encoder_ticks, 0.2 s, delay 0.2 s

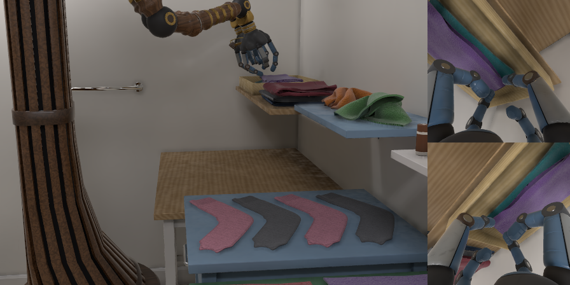R joints -6 27 -24 81 -1 -84 38, 787 1 1165, 40 0 -92, 91 -15 39, 33, tips 0 -25 177, 34 0 132, 0 27 179, -34 0 133. L joints -34 35 57 80 -13 -82 -34, 830 221 1162, 37 -14 -92, -91 16 -39, 32, tips 0 24 177, 35 0 132, 0 -27 179, -34 0 132. Torso joints 765. Camera 46 -1943 1282, 25 95 -20, 97 -26 -1
1985,2351,1770,2967,2042,1089,2485,33,0,-25,177,34,0,132,0,27,179,-34,0,133,1666,2451,2696,2957,1897,1111,1663,32,0,24,177,35,0,132,0,-27,179,-34,0,132,765

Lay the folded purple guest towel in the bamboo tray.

1984,2345,1773,3035,2045,1020,2483,32,0,-24,177,34,0,132,0,28,179,-34,0,133,1644,2452,2704,3029,1885,1040,1660,31,0,24,177,34,0,132,0,-28,180,-34,0,132,764
